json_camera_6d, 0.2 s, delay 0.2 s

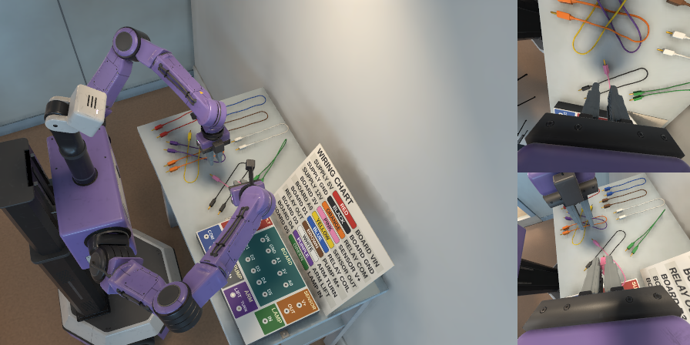R -57 37 1482, -27 -20 94, 95 -24 22, 10. L -143 -45 1585, -3 61 80, 87 -38 32, 18. Base. Camera 1454, 6 -53 -84
{"right": {"position": [-0.057, 0.037, 1.482], "rotation": [-0.182, -0.950, -0.254, 0.947, -0.239, 0.215], "gripper": 0.010}, "left": {"position": [-0.143, -0.045, 1.585], "rotation": [-0.494, -0.701, 0.514, 0.869, -0.377, 0.321], "gripper": 0.018}, "base": [0.000, 0.000, 0.000]}

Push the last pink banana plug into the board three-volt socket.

{"right": {"position": [-0.057, 0.037, 1.482], "rotation": [-0.183, -0.950, -0.254, 0.947, -0.240, 0.214], "gripper": 0.000}, "left": {"position": [-0.152, -0.042, 1.606], "rotation": [-0.510, -0.746, 0.428, 0.858, -0.404, 0.318], "gripper": 0.018}, "base": [0.000, 0.000, 0.000]}
